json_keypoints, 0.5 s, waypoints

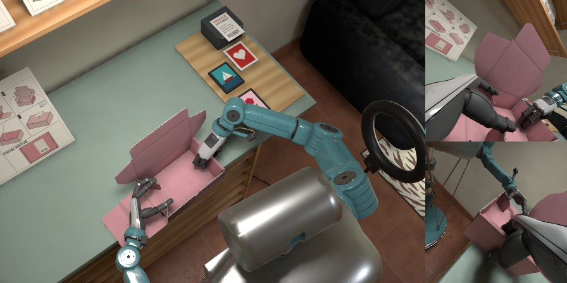R 450 -117 845, 0 5 -100, -8 100 5, 16, tips 15 34 123, 21 65 125, 4 66 125. L 435 79 894, 6 -98 -17, -100 -5 -6, 72, tips 20 -6 127, 21 -90 128, 11 -98 125. Base. Camera 10 235 2191, 33 -27 -90, -60 -80 3
{"right": {"points": [451.0, -122.6, 964.7, 451.8, -135.0, 844.0, 449.0, -99.0, 845.7], "thumb": [15.3, 34.3, 122.5], "index": [20.8, 65.2, 124.9], "middle": [4.0, 65.9, 124.8]}, "left": {"points": [427.7, 196.7, 915.0, 389.2, 76.2, 891.7, 481.4, 81.3, 896.9], "thumb": [20.1, -6.3, 126.9], "index": [21.0, -89.7, 128.4], "middle": [11.1, -97.7, 125.4]}, "base": [0.0, 0.0, 0.000]}

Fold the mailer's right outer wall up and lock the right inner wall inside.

{"right": {"points": [451.4, -123.2, 965.5, 451.9, -126.6, 845.1, 450.4, -106.7, 846.2], "thumb": [17.9, 59.3, 113.2], "index": [20.4, 47.4, 119.3], "middle": [4.4, 54.3, 121.7]}, "left": {"points": [428.3, 197.7, 905.7, 388.5, 77.3, 883.4, 481.8, 82.3, 885.8], "thumb": [15.1, -4.5, 126.2], "index": [21.3, -93.7, 126.8], "middle": [4.7, -95.9, 125.7]}}
